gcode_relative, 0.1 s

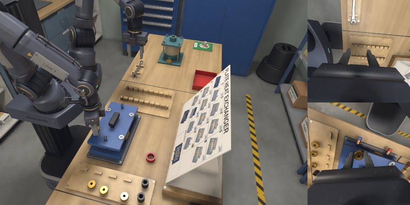R 339 -267 103, 0 0 -100, -43 90 0, 31. L 371 155 202, 0 0 -100, 100 0 0, 50. Base. Camera 668 -753 756, -15 72 -67, 97 24 4

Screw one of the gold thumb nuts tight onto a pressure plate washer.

T1 G91 G1 X0.0 Y0.0 Z0.0 A0.0 B0.0 C0.0 S39.0
